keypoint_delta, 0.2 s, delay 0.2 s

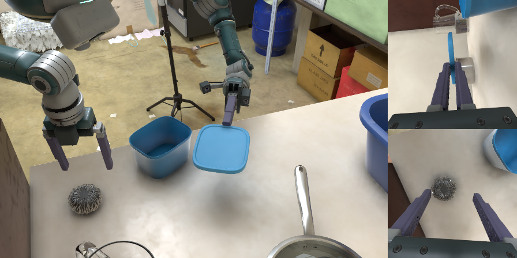R -224 555 562, 4 99 10, 100 -4 -1, 80. L 68 560 689, -21 0 -98, 0 100 0, 9. Camera 667, -1 64 77, 100 1 0

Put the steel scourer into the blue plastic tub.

R486510497491498459488506496 L500500500500491500499508500
